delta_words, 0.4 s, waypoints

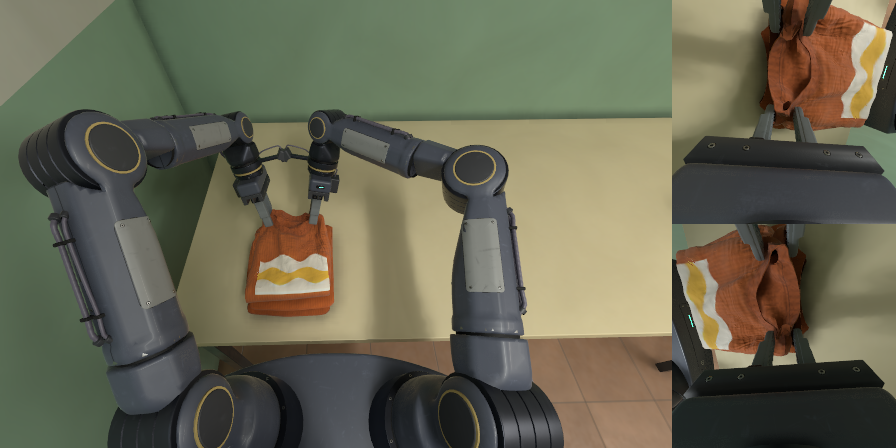R -57 599 453, -19 91 -38, -5 37 93, 27. L -168 599 446, 23 91 -35, 6 -37 -93, 27. Base. Head 0 54. Camera 680, 0 81 58, 100 0 0

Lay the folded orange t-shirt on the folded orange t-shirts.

R up 9 away 20 tipaway 3 L left 3 up 10 away 20 tipaway 3 B500500500 E500499
